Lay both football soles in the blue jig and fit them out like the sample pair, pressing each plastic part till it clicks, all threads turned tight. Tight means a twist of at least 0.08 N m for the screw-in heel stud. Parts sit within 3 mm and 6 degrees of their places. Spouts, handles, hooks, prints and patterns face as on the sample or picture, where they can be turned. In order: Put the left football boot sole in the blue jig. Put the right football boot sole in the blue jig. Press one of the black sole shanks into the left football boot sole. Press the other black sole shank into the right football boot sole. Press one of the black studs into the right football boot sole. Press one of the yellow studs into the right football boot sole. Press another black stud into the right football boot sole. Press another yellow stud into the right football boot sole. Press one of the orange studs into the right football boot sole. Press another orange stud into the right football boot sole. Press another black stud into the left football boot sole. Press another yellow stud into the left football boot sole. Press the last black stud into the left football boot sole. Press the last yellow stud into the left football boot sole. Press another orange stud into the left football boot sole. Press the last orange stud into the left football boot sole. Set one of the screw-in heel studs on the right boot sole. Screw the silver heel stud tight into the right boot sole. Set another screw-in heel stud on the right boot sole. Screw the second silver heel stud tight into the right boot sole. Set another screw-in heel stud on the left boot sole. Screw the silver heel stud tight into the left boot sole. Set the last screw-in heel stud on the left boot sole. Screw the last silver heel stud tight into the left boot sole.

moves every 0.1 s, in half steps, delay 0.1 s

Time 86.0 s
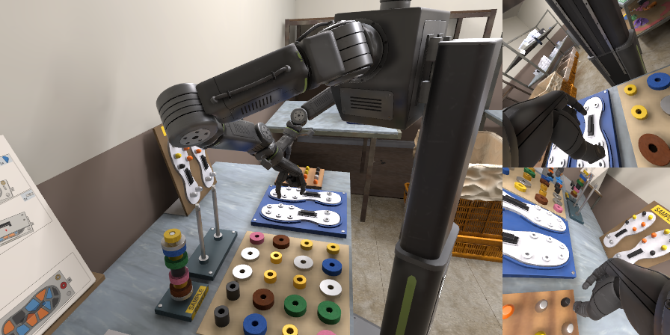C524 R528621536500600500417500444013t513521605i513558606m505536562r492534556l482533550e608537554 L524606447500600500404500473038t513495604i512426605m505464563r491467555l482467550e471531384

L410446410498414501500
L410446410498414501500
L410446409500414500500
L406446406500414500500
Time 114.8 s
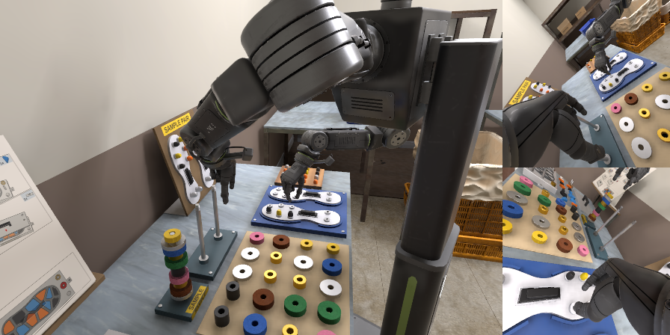C524 R532624475500600500417500444012t511521604i513555605m506536558r491535550l481534545e622580510 L485583409500600500486500401038t513495604i512427605m505464563r491467555l482467550e513503331

R550496659i500501500m500501503r500499504
R550496659m500500502l501499502
R551496661r500500502
R551496661m500500501l500500501
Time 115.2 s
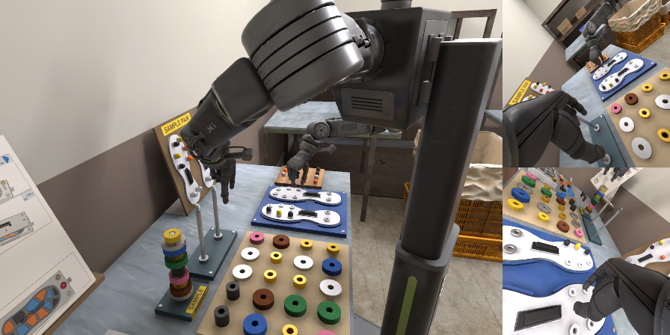C524 R540623500500600500418500443013t512521604i513557605m505536561r491533554l482532548e630570525 L485583409500600500486500401038t513495604i512427605m505464563r491467555l482467550e513503331

R551496661l500500501e537440549
R552498658
R550500655
R547510643
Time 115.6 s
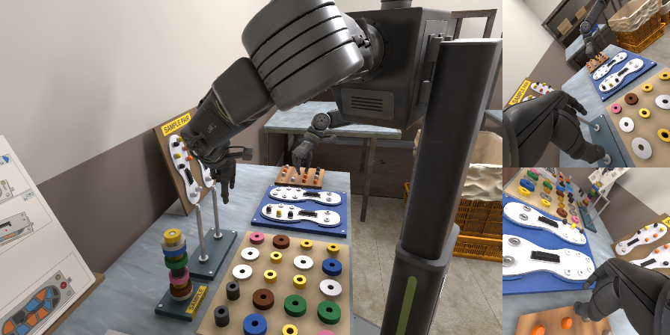C524 R548623525500600500417500444013t512521604i513557605m505536562r491534556l482532550e636560534 L485583409500600500486500401038t513495604i512427605m505464563r491467555l482467550e513503331

R541522624
R530538589
R520546557
R510540528
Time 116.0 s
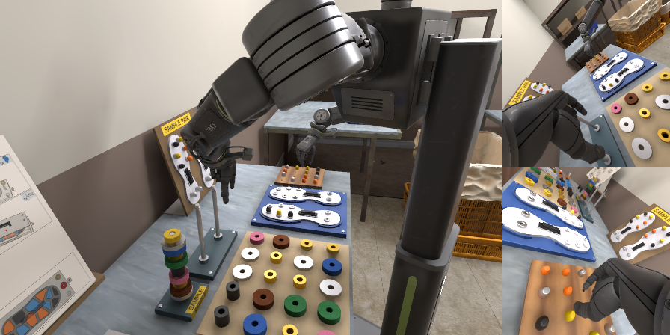C524 R554626546500600499417500444013t512521604i513557605m505536562r491534556l482532550e637556537 L485583409500600500486500401038t513495604i512427605m505464563r491467555l482467550e513503331

R505528511
R503516503
hold
hold
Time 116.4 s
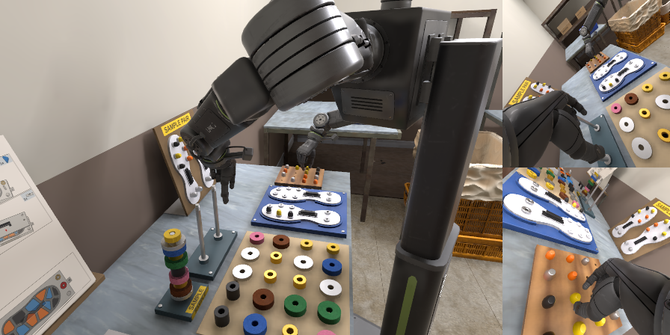C524 R555631550500600500417500444013t512521604i513557605m505536562r491534556l482532550e634559536 L485583409500600500486500401038t513495604i512427605m505464563r491467555l482467550e513503331

hold
hold
R499508498
R499516498t500502500i500498500
R499522498i500497500
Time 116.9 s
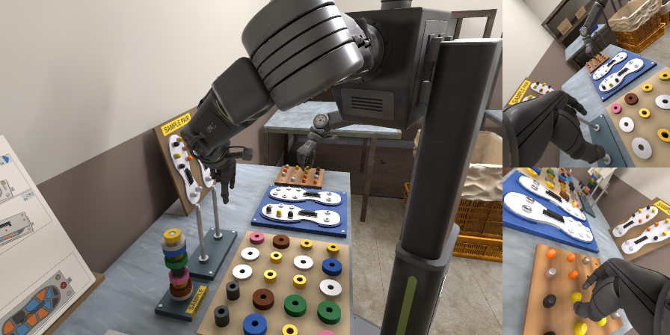C524 R555632550500600500417500444013t512521604i513557605m505536562r491534556l482532550e634559536 L485583409500600500486500401038t513495604i512427605m505464563r491467555l482467550e513503331

R500522500t501507499i501492498m500500498r500500498l500501499
R502518499t500503500i500496500m500501500r501500500l500501500
R502512499t500503501i500497501m500500501
Rt500499500i500501500m500500501r500500501
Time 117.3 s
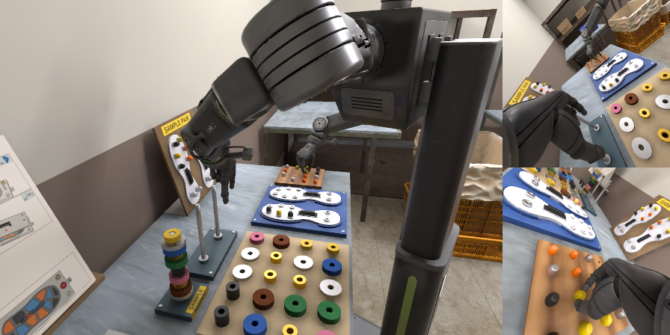C524 R555635550500600500417500444007t513525604i513552604m506536561r492534555l482533549e632561535 L485583409500600500486500401038t513495604i512427605m505464563r491467555l482467550e513503331

Rt501505498i501495498m500500499r500500499l501500499
Rt501511496i501491496m500500497r500500497l501500498
Ri501490497
R503496501t501511497i502490497m500500497l500500498
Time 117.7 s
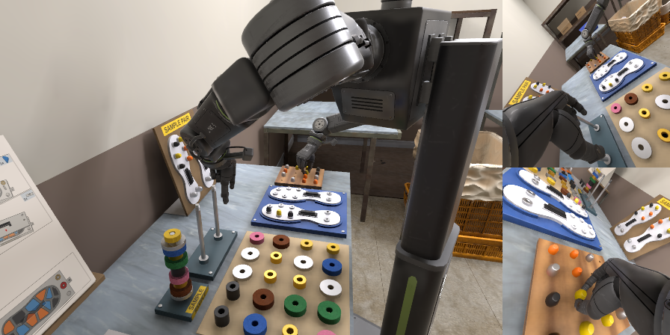C524 R555636550500600500417500444006t513525604i513552604m506537562r492534555l482533549e632561535 L485583409500600500486500401038t513495604i512427605m505464563r491467555l482467550e513503331

R502486499m500500497r500500498l500500498
R499466494r500500498
R492446482m500500497r500500498l500500498
R471434449
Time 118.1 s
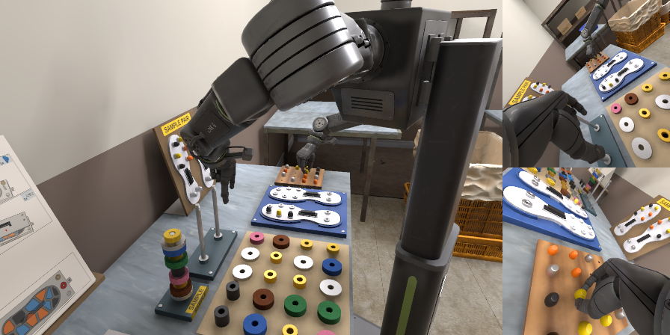C524 R555635550500600500417500444005t513527603i514551605m506537558r492534552l482533547e633560535 L485583409500600500486500401038t513495604i512427605m505464563r491467555l482467550e513503331

R452436416i501489496m500500497r500500498l500501498
R431452384
R421472364
R413484352t501511497m500501499r499501498l500501499
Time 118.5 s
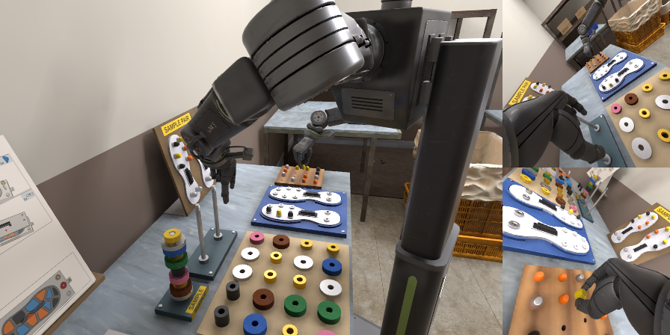C524 R550625542500600500417501444005t513527604i514551604m506537555r492533550l482534544e634559536 L485583409500600500486500401038t513495604i512427605m505464563r491467555l482467550e513503331

R412490349
R412492349
R412494349
R412494349
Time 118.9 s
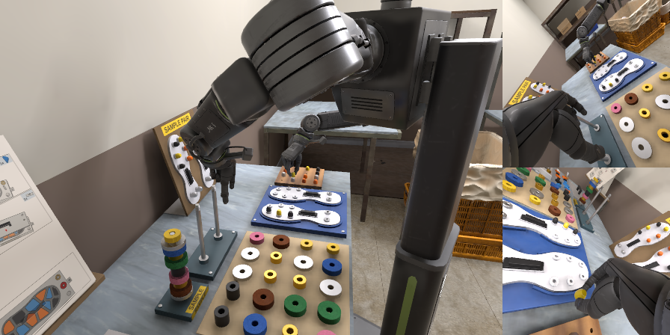C524 R536623519501600500417501444005t513527604i513551604m506538553r491534548l482535543e625567531 L485583409500600500486500401038t513495604i512427605m505464563r491467555l482467550e513503331

R412496349m500500499r500501499
R418502359501500502500
R427508373
R447522403
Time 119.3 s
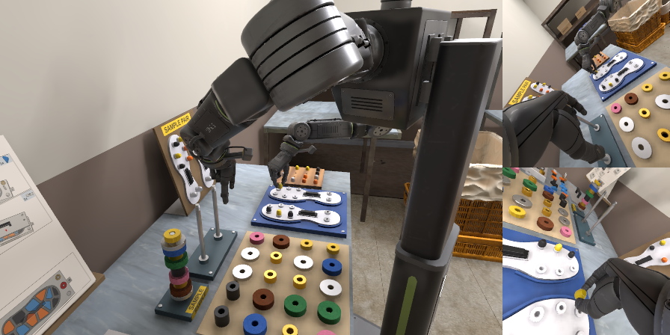C524 R522623495501600500417501444005t513527604i513551604m506538553r491535547l482535543e610576520 L485583409500600500486500401038t513495604i512427605m505464563r491467555l482467550e513503331

R464530433
R481532462
R493524484
R499514494
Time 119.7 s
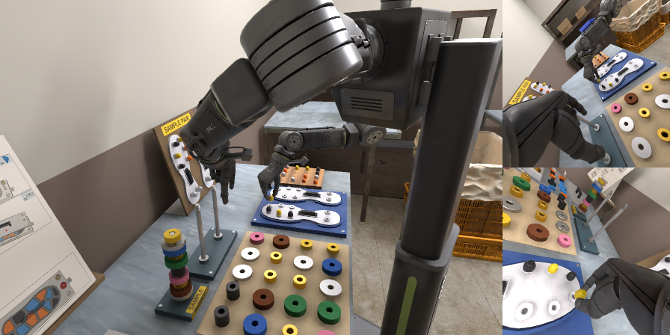C524 R512627479501600500417501444005t513527604i513551604m506538552r491535547l482535543e602579512 L485583408500600500486500401038t513495604i512427605m505464563r491467555l482467550e513503331

hold
hold
hold
hold
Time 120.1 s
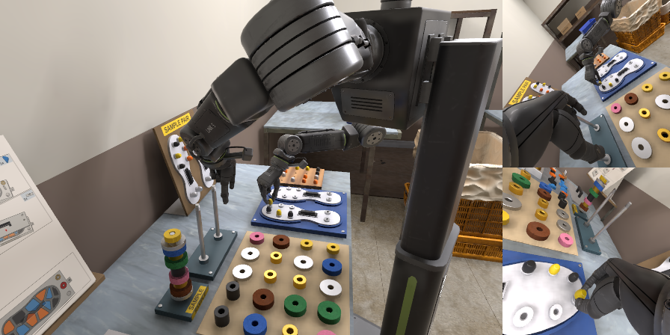C524 R512629478500600500417500444005t513527604i513551604m506538552r491535547l482535543e602580511 L485583409500600500486500401038t513495604i512427605m505464563r491467555l482467550e513503331

R502502504t502519493i503482493m500500501r500501500
R500504504t504529487i506473486
R500508504499500503500t504529486i506472485
R502510504t504530486i506472485
R501512502i506471484
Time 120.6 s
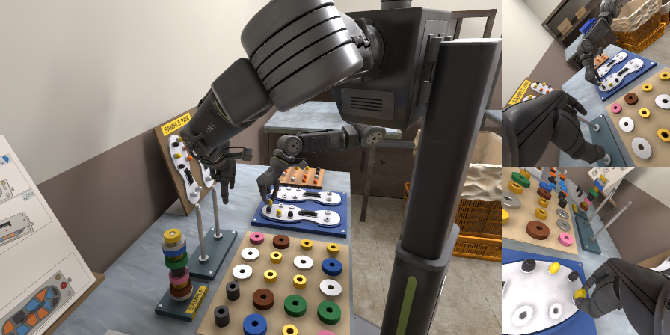C524 R512629478500600500417500444004t513528604i513550604m506538553r492536547l482535543e601580511 L485583409500600500486500401038t513495604i512427605m505464563r491467555l482467550e513503331

R503512501500500500500
R503516501t504530485
R502518499
R502522499
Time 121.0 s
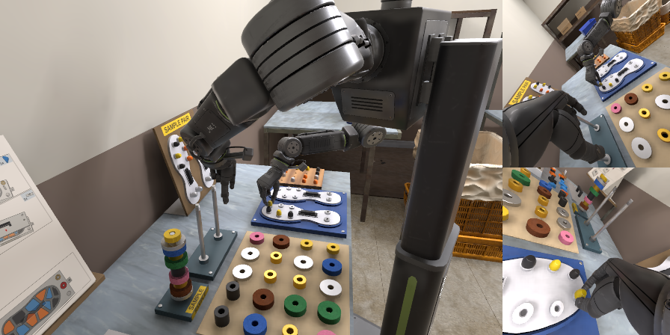C524 R512631479499600500417499444004t513528604i513550604m506538553r492536547l482535543e601580511 L485583409500600500486500401038t513495604i512427605m505464563r491467555l482467550e513503331

R502526499
R503530501
R503534501
hold
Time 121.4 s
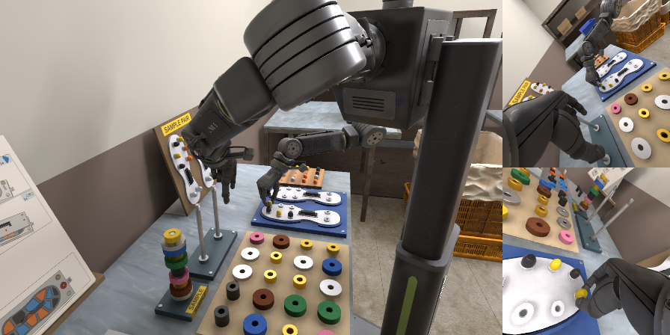C524 R511632478499600500417499444004t512527604i513549604m506538553r492536547l482535543e601580510 L485583408500600500486500401038t513495604i512427605m505464563r491467555l482467550e513503331

R504530500i505474486m500500499
hold
hold
R507516501t502517495i502486495
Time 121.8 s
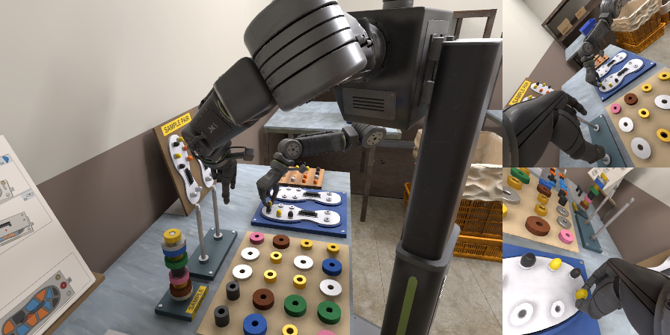C524 R511633478498600500417499444004t512526604i514548603m506538552r492536547l482535543e601580510 L485583408500600500486500401038t513495604i512427605m505464563r491467555l482467550e513503331

R507506501t501500500i499500500m500500501
R505504502t500499500i500501500
R505500502t501498500i500501500
R504494500t501498500i500501500
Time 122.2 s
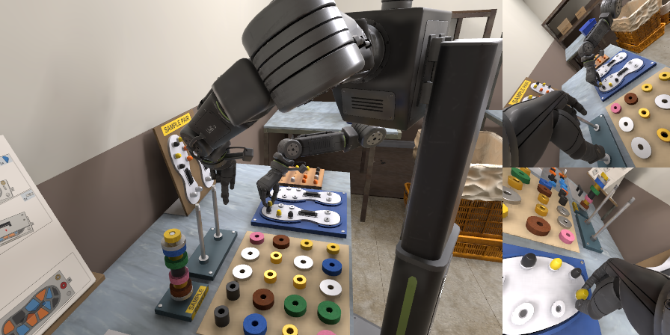C524 R511633478499600500417499444006t511525604i513550604m506538553r492536547l482535543e601580510 L485583408500600500486500401038t513495604i512427605m505464563r491467555l482467550e513503331

R504488500i500502500
R504480500t500498500
R505472502t500499500
R512464512
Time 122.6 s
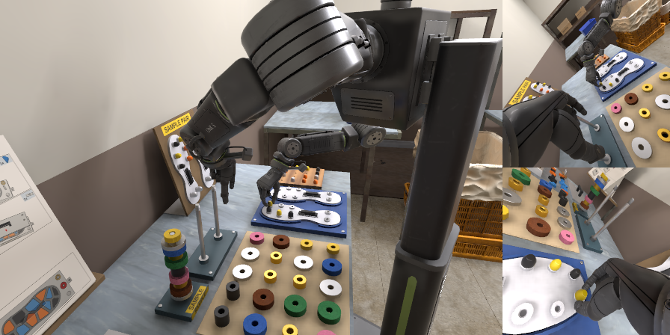C524 R512631478500600500417500444010t512523604i513552603m506538553r492536547l482535543e601580511 L485583409500600500486500401038t513495604i512427605m505464563r491467555l482467550e513503331

R521458528t500498500m500500502r500500501l500500501
R542462556i500502501m500499505l500499503
R562468582t501499500i500504501m500500505r500498505
R581480604r500499503l500498504
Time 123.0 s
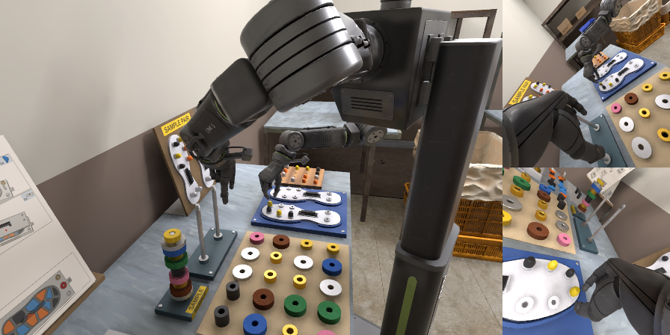C524 R513626481499600500417500444011t512521604i513552603m506537554r492536548l482535544e605579514 L484583409500600500486500401038t513495604i512427605m505464563r491467555l482467550e513503331

R591488617i499503501m499501503r500497504l500500503e592458565
R597494626m499499504r500498503l500500501e595450563
R598496628l501500501
R598498628r500501503l501499502
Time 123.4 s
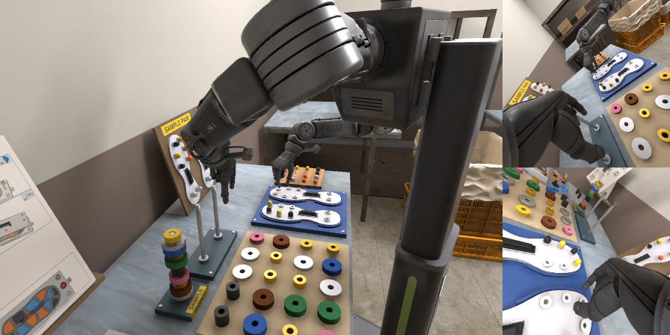C524 R526623497499600500417499444014t513521604i513557605m505537559r492533552l481534548e619573525 L485583409500600500486500401038t513495604i512427605m505464563r491467555l482467550e513503331

R595500627r500501501l500500501
R587512615r500501501l500500501
R575524600l500500501
R556538572
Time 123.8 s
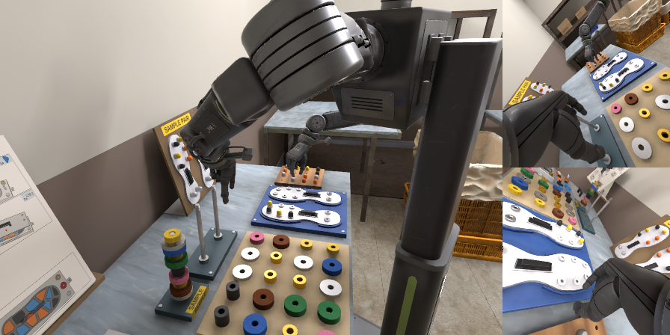C524 R542623520499600500417499444014t513521604i513558605m505536562r492533555l482533549e632562533 L485583409500600500486500401038t513495604i512427605m505464563r491467555l482467550e513503331

R535544546
R519540522
R508530509
hold
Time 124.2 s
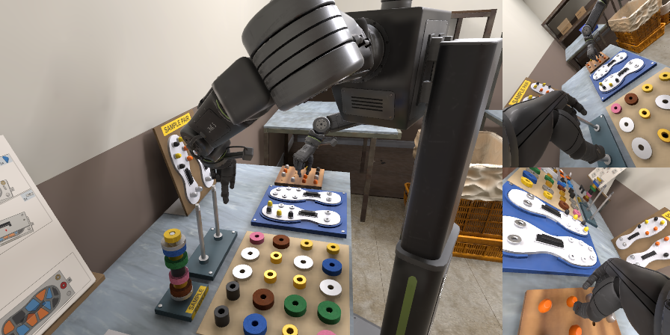C524 R549630529499600500417499444014t513521604i513558605m505536562r492534555l482533550e636560534 L485583409500600500486500401038t513495604i512427605m505464563r491467555l482467550e513503331

hold
hold
hold
hold
R501508497
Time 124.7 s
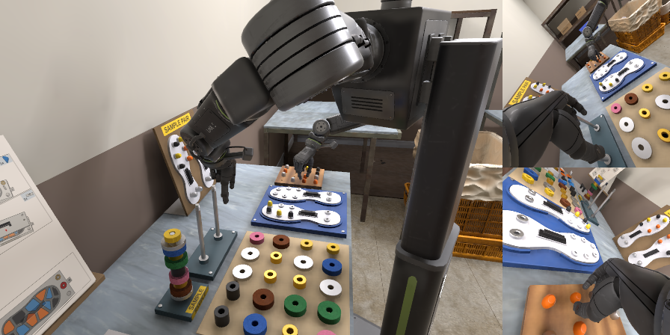C524 R549632530499600500417499444014t513521604i513558605m505536562r492534555l482533550e635561534 L485583409500600500486500401038t513495604i512427605m505464563r491467555l482467550e513503331

R501518497t500501501i500498500
R501524497t500502500i500497499
R502522499499500498500t500507499i501492498m500501499r500500499l500500498
R502516499t500504500i500496500m500501501r500500501l501500500
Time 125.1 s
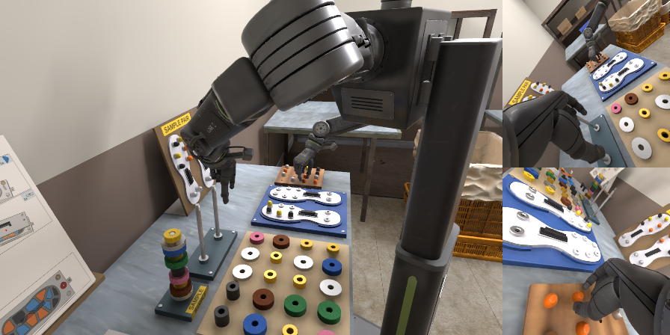C524 R549634530499600500417499444012t513522604i513557605m505536562r492534555l482533550e634562533 L485583409500600500486500401038t513495604i512427605m505464563r491467555l482467550e513503331

R503510501t500503500
R502506499t500499500i500502500m500500501r500500501l500500501
Rt500504499i500497499m500500499r500500499l500500499
Rt501509497i501492497m500500497r500500497l500500498
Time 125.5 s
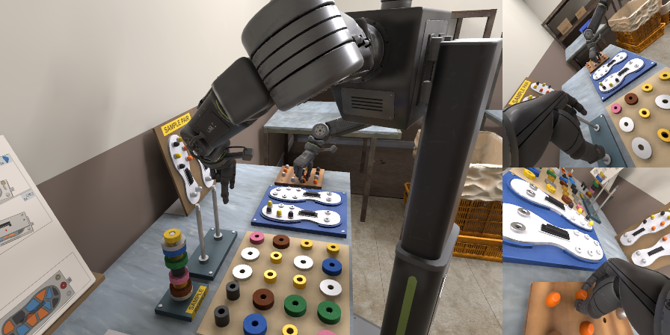C524 R549636530500600500417500444007t513525604i513553605m505537562r492534556l483533550e633562533 L485583409500600500486500401038t513495604i512427605m505464563r491467555l482467550e513503331

Rt501511497i501490497
R502498499t501512496m500500497r500500497l501500498
R501488497t501511497m500500497l501500498
R497466493t501511497r500500498
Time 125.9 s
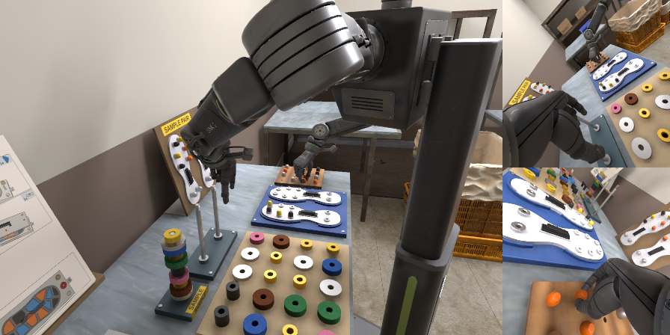C524 R549636530500600500417500444005t513526604i513551604m505537559r492533553l482533548e633563533 L485583409500600500486500401038t513495604i512427605m505464563r491467555l482467550e513503331

R492444482i501491497m500500497r500500498l500500498
R473432449t501511497r500500498l500500498
R454434411
R435452376m500500498r500500498l500500498
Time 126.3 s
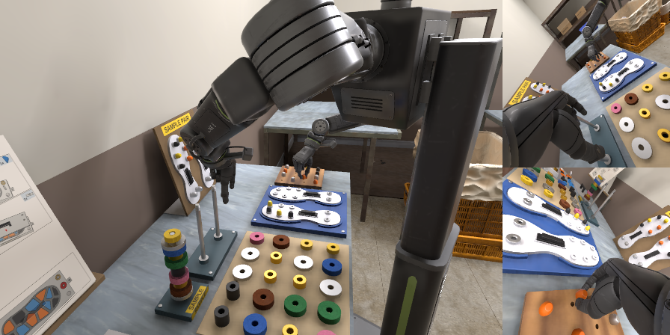C524 R548630528500600500417500444005t513527604i513552604m505537556r492533551l483533546e635561534 L485583409500600500486500401038t513495604i512427605m505464563r491467555l482467550e513503331

R424470356
R417484346501500502500
R416490344i502490497m500501498r500501499l500501499
R421498351
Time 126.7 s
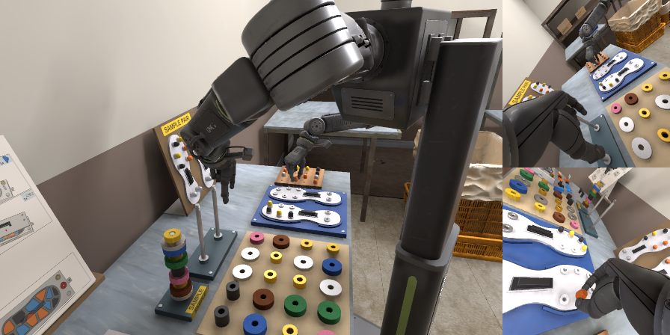C524 R537623506501600500418501443005t513527604i513552604m505537554r492533549l482533544e627568529 L485583409500600500486500401038t513495604i512427605m505464563r491467555l482467550e513503331

R430506365e423558418
R446520397
R463530427r499501499l500501499
R482530458
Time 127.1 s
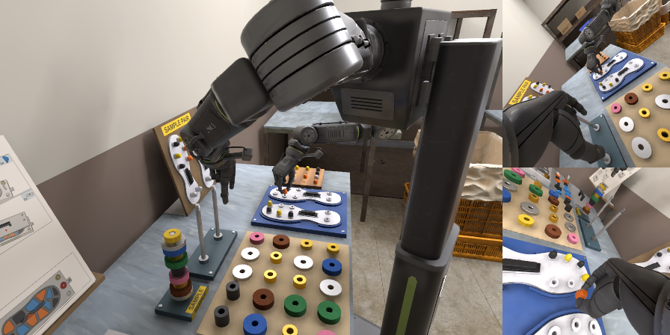C524 R526624486501600500418501443005t512527604i514552604m505538553r492534548l482534543e614578517 L485583409500600500486500401038t513495604i512427605m505464563r491467555l482467550e513503331

R494524481
R499514494
Rt502510497r500501500
hold
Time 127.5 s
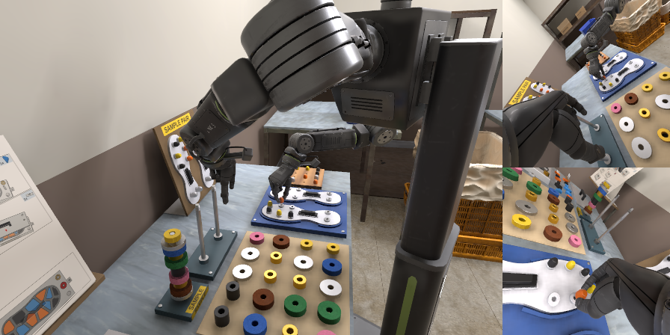C524 R522629479500600500418500443005t512527604i514552604m505538553r491535547l482535542e611580512 L485583409500600500486500401038t513495604i512427605m505464563r491467555l482467550e513503331

hold
hold
R503502501t502519493i502482493m500500501l500500501
R503506501t504528487i505473486
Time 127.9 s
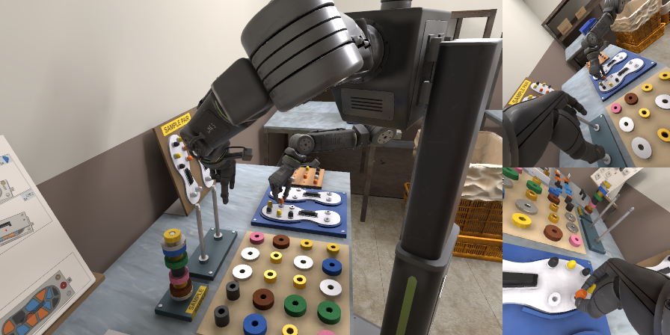C524 R522629479500600500418500443005t513527604i514552604m505538553r491536547l482535542e611580512 L485583409500600500486500401038t513495604i512427605m505464563r491467555l482467550e513503331

R502510499t504529486i506473486
R502512499t504529485i506472485
R504512498t504529486
R504512500m500500499
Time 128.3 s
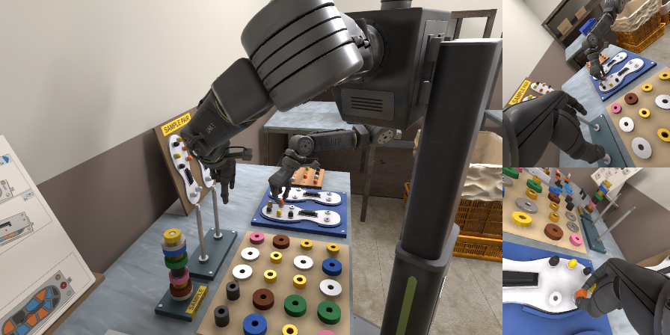C524 R522630479500600500418500443004t513528603i513551604m505538553r491536547l481535543e611580512 L485583409500600500486500401038t513495604i512427605m505464563r491467555l482467550e513503331

R503514501
R503518501
R503522501
R503526501
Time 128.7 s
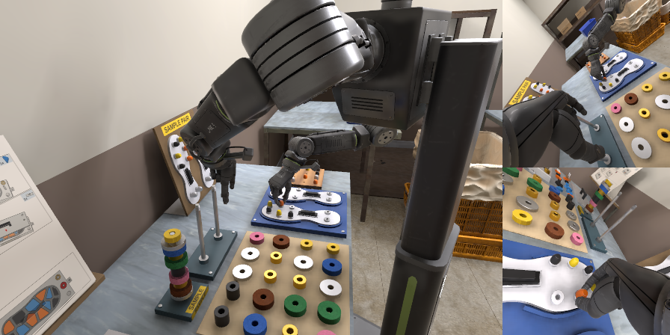C524 R522631479500600500417500443004t513528604i513551604m505538552r491536547l481535543e611580512 L485583408500600500486500401038t513495604i512427605m505464563r491467555l482467550e513503331

R503530501
R503534501
R504532500
R505532502
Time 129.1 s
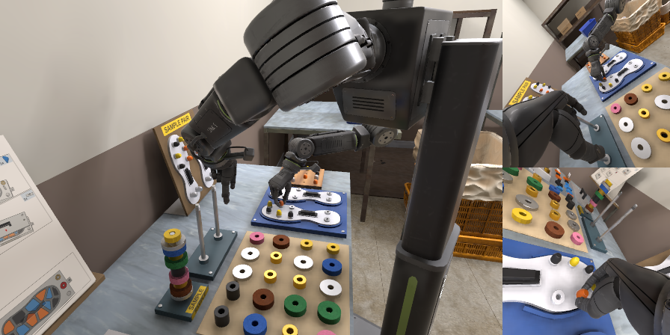C524 R522632478499600500417499444004t513528604i513550604m505538552r491536547l481535543e611580512 L485583408500600500486500401038t513495604i512427605m505464563r491467555l482467550e513503331

hold
hold
hold
R505518502t502517494i503486495
R505508502t500501500i500499500
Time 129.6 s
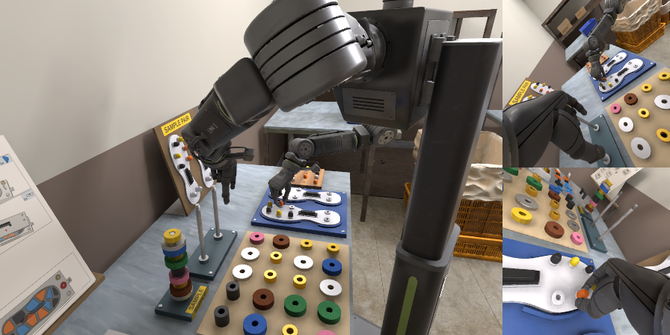C524 R521632478498600500417499444004t513527604i514549603m505538552r491536547l481535543e611580511 L485583408500600500486500401038t513495604i512427605m505464563r491467555l482467550e513503331

R505506502t500499500i500501500
R505502502t500498500i499501500
R505494502t501498500i500501500
R505488502
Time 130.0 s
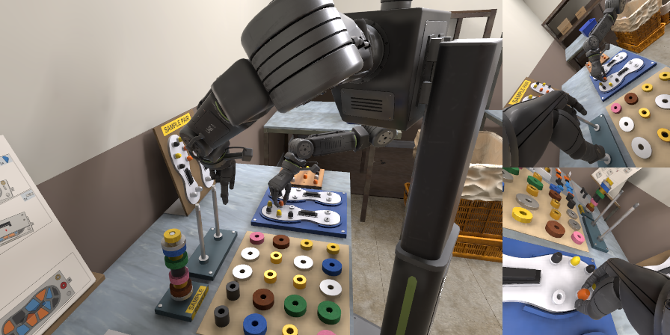C524 R521633478500600500418500443008t512525604i514552604m505538552r491536547l481535543e611580511 L484583408500600500486500401038t513495604i512427605m505464563r491467555l482467550e513504331

R504480500t501499500
R503472503
R509464511
R522458525t500499500
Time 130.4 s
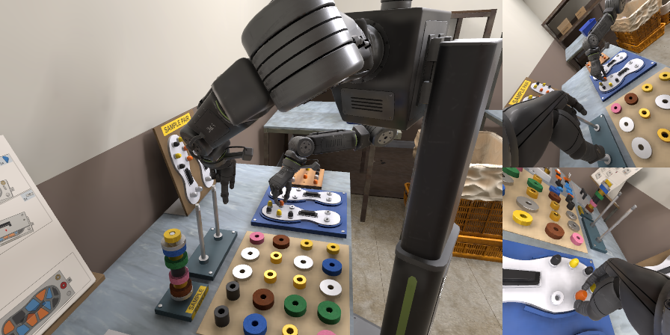C524 R522631479500600500417500443010t513523604i514553604m505538552r491536547l481535543e611580512 L485583409500600500486500401038t513495604i512427605m505464563r491467555l482467550e513503331

R544460551t500498500i499502500m500499504r500499504l500500501
R563468575i499503501m500499505r500499503l501498503
R582480597i499503501m500500506r500499506l501498505
R593488612i500502501m500500503r500499504
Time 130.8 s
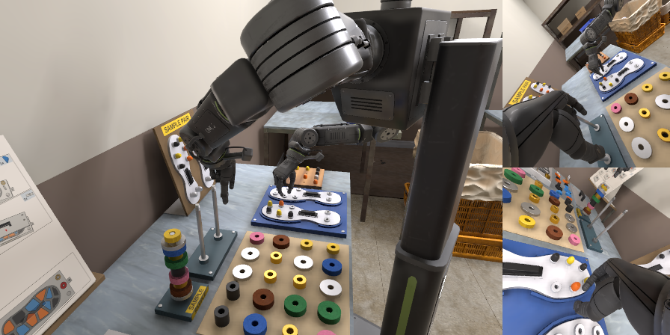C524 R527624485500600500417500444011t513522604i513555604m505537555r492535550l481535544e617577518 L485583409500600500486500401038t513495604i512427605m505464563r491467555l482467550e513503331

R600492618t500499501i500502501m500500502r500499504
R601494621m500500502r500500502l500500501
R601498621l500500501
R598502619m500500502r500500501l500500501e578418544
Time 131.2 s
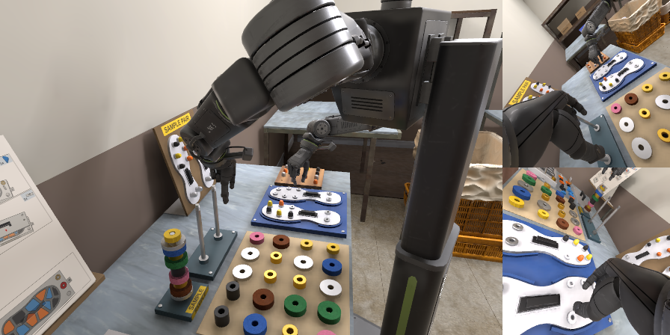C524 R542623503500600500417500444014t513521605i513558605m505537559r492534555l482533548e632566529 L485583409500600500486500401038t513495604i512427605m505464563r491467555l482467550e513503331

R589512609m500500502l500500501
R576524593
R556538567m500500502
R536544541
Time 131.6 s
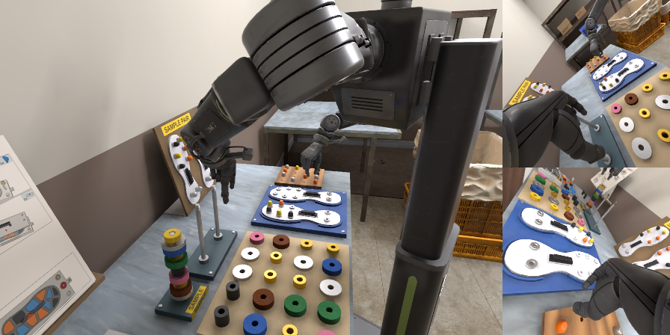C524 R555624519500600500418500443014t513520605i513558606m505537561r492534555l482533549e643554535 L485583409500600500486500401038t513495604i512427605m505464563r491467555l482467550e513503331

R518540521
R508530508
hold
hold
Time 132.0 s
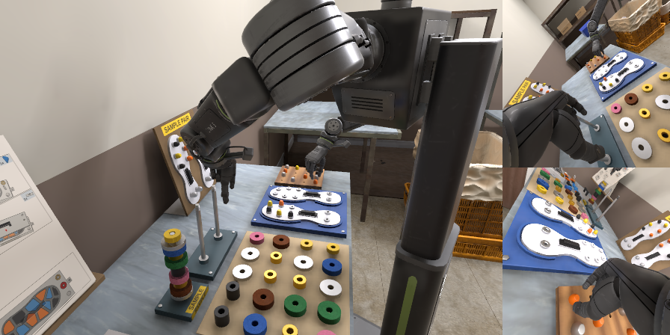C524 R561630526500600500417500444014t513520605i513558606m505537562r492534555l482533550e644554535 L485583409500600500486500401038t513495604i512427605m505464563r491467555l482467550e513503331

hold
hold
hold
R501510502
R501518502t500502500i500499500
